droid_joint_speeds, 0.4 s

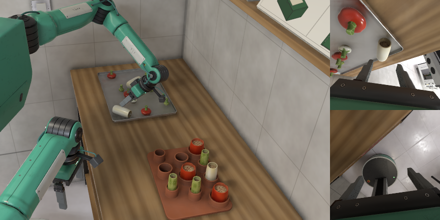R joints 72 45 -80 134 -102 97 -93, 396 -150 1040, 0 0 -100, 0 -100 0, 110. L joints 87 69 -117 99 -79 96 8, 380 476 936, -64 3 -77, -26 -95 18, 58. Torso joints 741. Base. Camera 767 -844 1854, -13 81 -57, 98 19 5

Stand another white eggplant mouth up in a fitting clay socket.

[0.00, 0.00, 0.00, 0.00, 0.00, 0.00, 0.00, 0.00, -0.21, -0.11, -0.03, -0.15, -0.06, -0.20, -0.07, 0.47, 0.000, 0.000, 0.000, 0.000]
